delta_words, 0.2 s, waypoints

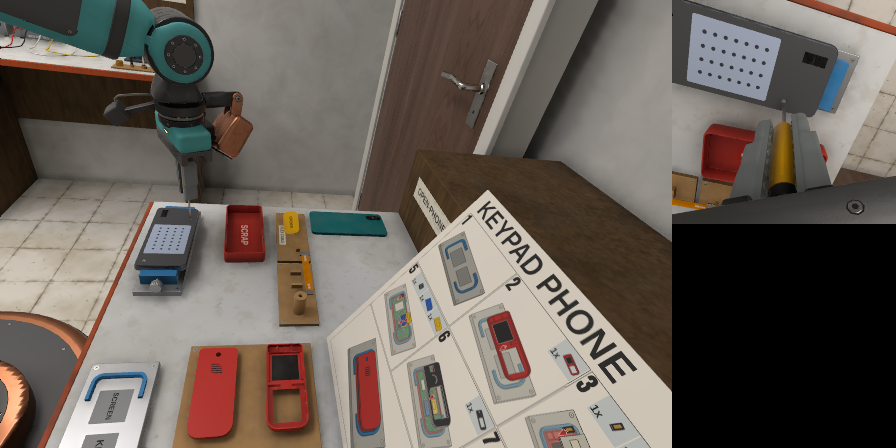R -200 351 549, 0 100 0, -61 0 79, 14. Camera 450, 9 57 82, 99 -15 0

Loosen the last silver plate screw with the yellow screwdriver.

R down 3 cw 26 close 14
